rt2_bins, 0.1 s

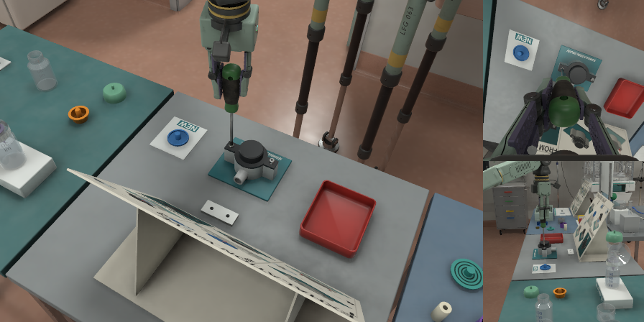R 686 114 214, -2 0 -100, -62 78 2, 31. Camera 1087 562 734, -44 -46 -77, -74 68 2

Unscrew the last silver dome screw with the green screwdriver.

0 127 128 128 128 128 170 209
